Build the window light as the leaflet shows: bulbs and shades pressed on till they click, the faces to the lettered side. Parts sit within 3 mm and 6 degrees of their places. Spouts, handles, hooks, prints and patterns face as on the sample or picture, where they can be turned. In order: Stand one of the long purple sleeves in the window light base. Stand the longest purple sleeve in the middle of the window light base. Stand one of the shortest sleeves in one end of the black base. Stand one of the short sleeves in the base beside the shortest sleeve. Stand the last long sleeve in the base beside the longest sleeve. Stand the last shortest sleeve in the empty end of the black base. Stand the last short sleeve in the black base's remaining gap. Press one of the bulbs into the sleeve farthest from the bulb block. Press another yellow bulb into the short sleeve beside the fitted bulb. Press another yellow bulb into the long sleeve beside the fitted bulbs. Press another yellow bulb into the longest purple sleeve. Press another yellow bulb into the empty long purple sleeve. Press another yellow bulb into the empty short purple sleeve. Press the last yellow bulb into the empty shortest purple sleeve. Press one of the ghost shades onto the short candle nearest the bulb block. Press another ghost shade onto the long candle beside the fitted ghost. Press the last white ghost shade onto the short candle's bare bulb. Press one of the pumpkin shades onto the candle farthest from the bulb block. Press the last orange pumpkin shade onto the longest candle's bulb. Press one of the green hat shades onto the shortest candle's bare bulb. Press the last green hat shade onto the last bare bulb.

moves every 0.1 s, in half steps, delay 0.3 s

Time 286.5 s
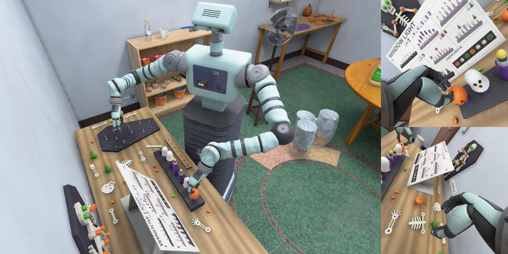C540 R405677465500600500495500400045t512511604i520568605m505568605e410656557 L500709389500600500572500569006t514469602i520451604m505450604e588643408

L502500502
L502502502
L502504502
L502508502
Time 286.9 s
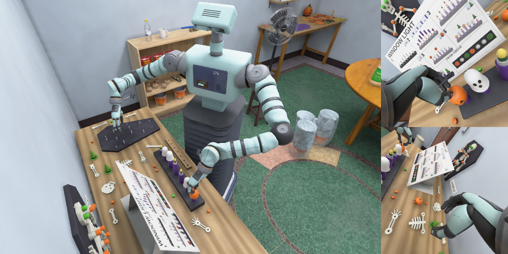C540 R405677465500600500495500400045t512511604i520568605m505568605e410656557 L500710389500600500572500569012t513473604i519447605m505448605e588644409

L502512502
L504514501
L507520503m501498501
L507526505t500499500
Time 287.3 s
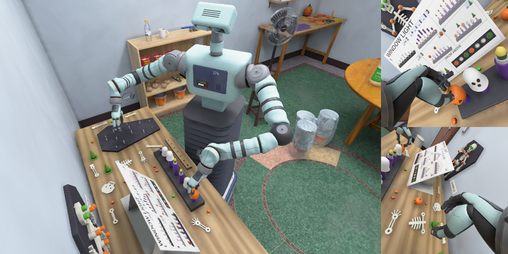C540 R405677465500600500495500400045t512511604i520568605m505568605e410656557 L500711389500600500572500569015t513475604i520446605m505448605e588645409

L509532505t501494499i500503500m500501501
L509536503
Li500502499
hold
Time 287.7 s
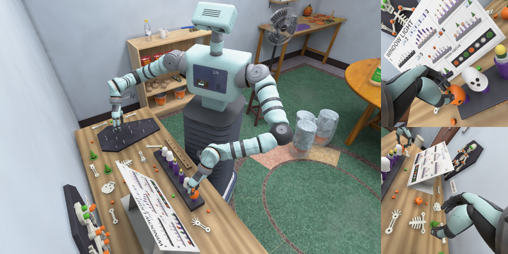C540 R405677465500600500495500400045t512511604i520568605m505568605e410656557 L500712390499600499572501569016t513475604i520446605m505448603e588646409

Lt501494499
hold
R501498492t500498500i500503500m500503500
R505496483502496500500t500492500i500508500m500508500 L508522501t501499500i500498500m501497502
R510498474502490500500t500488500i500512500m500512500 L506508501t500508501i500490501m501490503
